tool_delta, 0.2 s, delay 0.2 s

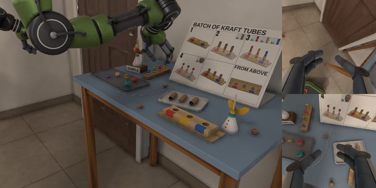R 78 234 896, 29 86 42, 86 -3 -51, 38, tips 0 -28 145, 12 27 147, -12 27 147. L -516 276 1207, 20 81 54, 97 -25 2, 30, tips 0 24 146, 12 -23 146, -12 -23 147. Base. Camera 1185, 1 39 92, 100 -2 0

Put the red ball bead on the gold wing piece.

R536398521507486491499t500500500i500500500m500500500 L500500500500500500501t500500500i500500500m500500499 B500500500
